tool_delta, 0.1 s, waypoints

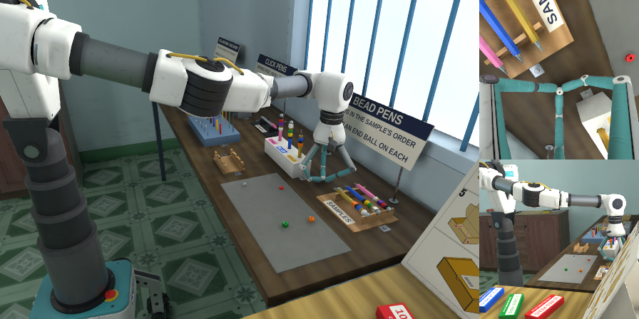R 241 523 833, 0 100 0, -78 0 63, 10, tips 0 -10 167, 10 6 167, -10 6 167. Base. Camera 506, 0 46 89, 100 0 0

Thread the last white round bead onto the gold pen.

R497527422502500500490t500504497i495497497m506496496 B500501500
